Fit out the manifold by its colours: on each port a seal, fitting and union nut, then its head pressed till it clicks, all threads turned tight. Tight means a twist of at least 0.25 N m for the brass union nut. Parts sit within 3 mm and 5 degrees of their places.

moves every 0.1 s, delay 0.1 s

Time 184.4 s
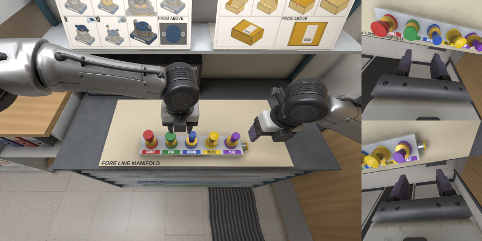C558 R567606300500600500600500500066e635573258 L498599305500600501600500499048e423532290 E500559

L448499495e452500482
L448505495e453503480
L448507495e453506478
R500500500 L448507495e454510476
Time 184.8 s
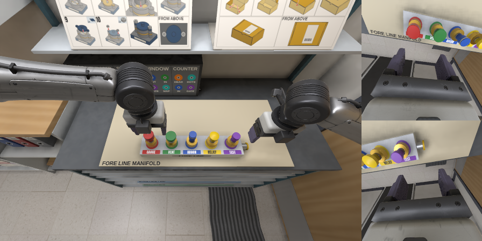C558 R568606300499600500600501500070e636573257 L475599304500600501600500499070e402532282 E500559

L448507496e455511473
L448508496e458513471
L451509495e461513470
L459509496e468513474
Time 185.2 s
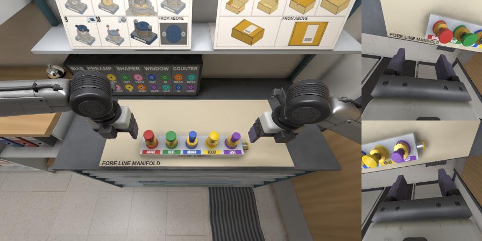C558 R568606300500600500600500500070e636573257 L453602302500600501600500499070e382537271 E500559

L469509498500499500500e479511481
L482508499
L492506499
hold
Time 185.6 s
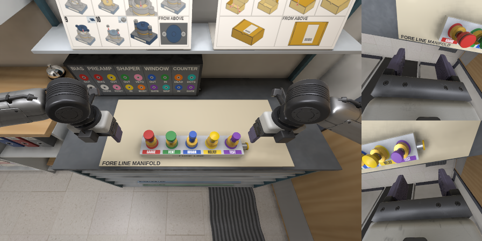C558 R568606300500600500600500500070e636573257 L441605301500600501600500500070e371542262 E500559

hold
L500500500
hold
hold
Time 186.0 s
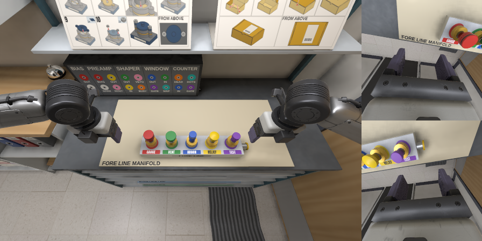C558 R568606300500600500600500500070e636573257 L441606301500600500600500500070e371542262 E500559

hold
hold
hold
hold
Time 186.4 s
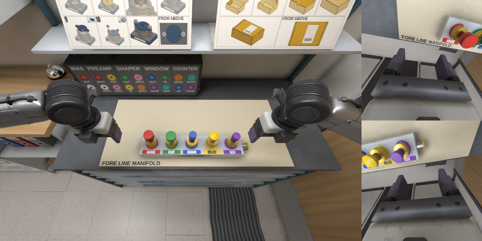C558 R568606300500600500600500500070e636573257 L441606301500600500600500500070e371542262 E500559

done
